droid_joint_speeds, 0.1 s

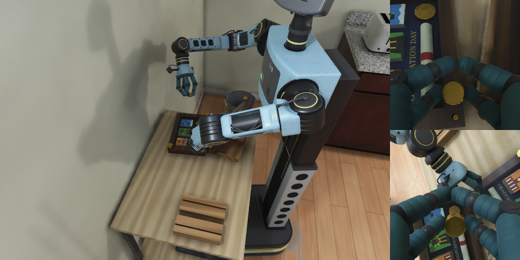R joints 22 55 -23 106 99 -88 81, 414 -194 337, -12 66 -74, 60 -54 -58, 0, tips 18 -9 128, 19 4 126, -19 17 131, -19 -17 131. L joints 72 -6 -147 67 -142 -23 -53, 338 -127 92, -20 -73 -66, -97 26 0, 1, tips 19 10 128, 19 -7 127, -19 -19 131, -19 16 130. Torso joints 888. Base. Camera 386 748 1089, 0 -68 -73, -100 2 -2

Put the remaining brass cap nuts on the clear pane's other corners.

[-0.36, -0.04, -0.04, -0.31, -0.52, 0.55, -0.52, 0.89, 0.000, -0.022, 0.007, 0.000, 0.035, 0.016, 0.000, 0.040, 0.015, 0.000, -0.045, 0.015, 0.00, 0.00, 0.00, -0.01, 0.00, -0.01, 0.00, 1.00, 0.000, 0.000, 0.000, 0.000, 0.000, 0.000, 0.000, 0.000, 0.000, 0.000, 0.000, 0.000, 0.000, 0.000, 0.000, 0.00]
